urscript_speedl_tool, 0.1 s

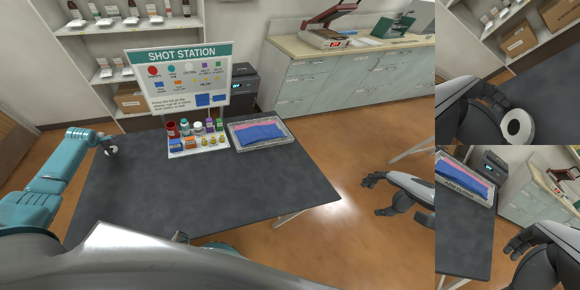R 435 406 139, 0 100 0, 23 0 97, 62, tips 15 8 124, 21 86 125, 4 85 125. L -546 587 448, -1 100 1, 60 1 -80, 72, tips 15 -4 125, 21 -91 126, 4 -91 125. Base. Camera 609, 0 78 63, 100 0 0

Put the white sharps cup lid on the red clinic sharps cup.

speedl(in_tool([0.000, 0.000, 0.000, 0.00, 0.00, 0.00]), a=5) # right
rq_move(88) # right
set_thumb([0.000, 0.000, 0.000]) # right
set_index([0.000, 0.000, 0.000]) # right
set_middle([0.000, 0.000, 0.000]) # right
speedl(in_tool([0.002, 0.003, 0.010, 0.00, 0.00, 0.00]), a=5) # left
rq_move(61) # left
set_thumb([0.000, 0.000, 0.000]) # left
set_index([0.000, 0.000, 0.000]) # left
set_middle([0.000, 0.000, 0.000]) # left
set_base([0.000, 0.000, 0.00])
